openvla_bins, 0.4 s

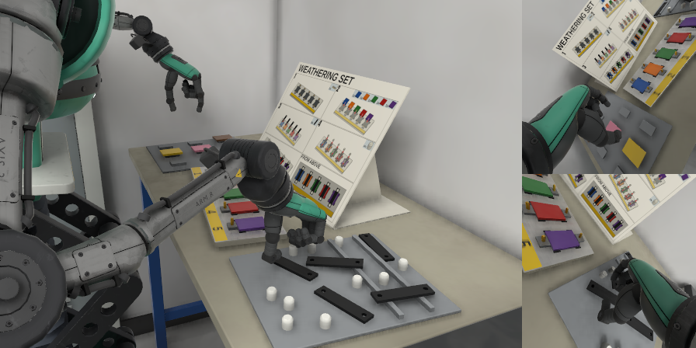R 45 132 744, 0 94 35, 69 -25 68, 24, tips 16 20 106, 17 74 108, 6 43 75, -10 40 66, -21 39 60. L -196 -176 1192, 0 94 35, -99 -4 10, 35, tips 15 -12 124, 15 -81 126, 7 -43 74, -10 -40 66, -21 -39 60. Base. Camera 413, 0 -94 -35

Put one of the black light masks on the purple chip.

129 134 129 128 128 128 26 129 135 126 129 119 125 128 127 126 128 128 126 128 128 126 128 128 128 128 128 128 94 128 128 128 128 128 128 128 128 128 128 128 128 128 128 128 128 128 128
